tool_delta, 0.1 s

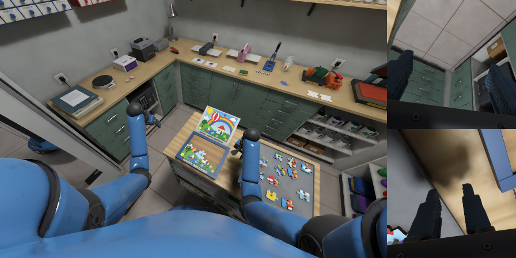R 287 757 352, 0 100 0, -69 0 73, 30. L -269 654 515, 4 94 34, -99 0 12, 94. Base. Camera 822, 0 81 59, 100 0 0

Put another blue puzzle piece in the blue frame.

R458455500500500501500 L500500500 B500500500
